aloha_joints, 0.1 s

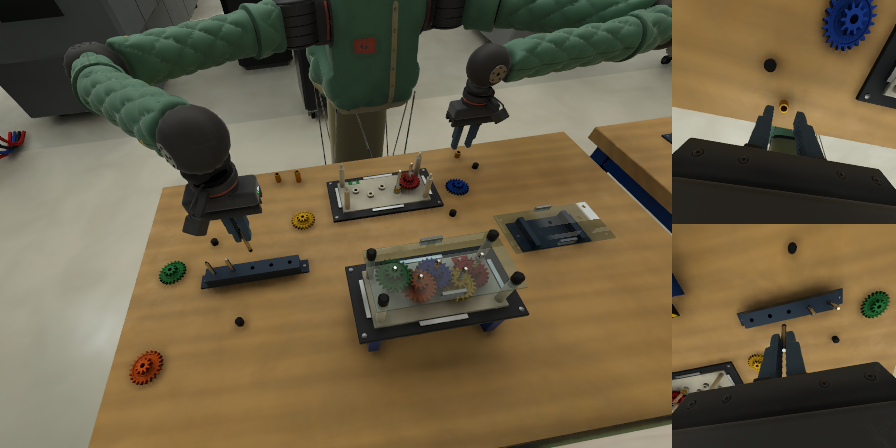R joints 100 63 -91 101 95 -96 41, 767 -434 142, 1 0 -100, -4 -100 0, 7. L joints 93 51 -92 138 -88 89 -96, 514 140 49, 0 0 -100, -4 -100 0, 28. Torso joints 558. Camera 1126 -302 587, -61 8 -79, 19 98 -5
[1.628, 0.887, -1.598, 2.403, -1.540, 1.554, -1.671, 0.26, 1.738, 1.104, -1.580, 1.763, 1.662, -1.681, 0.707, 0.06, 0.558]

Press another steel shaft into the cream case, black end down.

[1.626, 0.887, -1.599, 2.402, -1.542, 1.553, -1.671, 0.26, 1.772, 1.082, -1.559, 1.822, 1.701, -1.722, 0.792, 0.00, 0.558]
